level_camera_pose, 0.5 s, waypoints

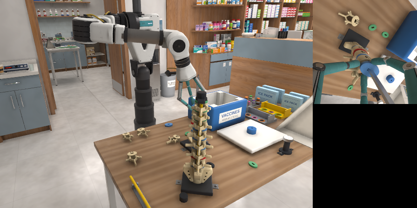R 160 354 874, 29 94 17, 82 -33 47, 30, tips 0 -19 198, 21 10 199, -20 9 199. Base. Camera 566, -1 36 93, 100 3 0
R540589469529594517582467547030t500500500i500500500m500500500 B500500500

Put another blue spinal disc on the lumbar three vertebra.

R540590469529594516582467547029t500494501i498501499m502502499
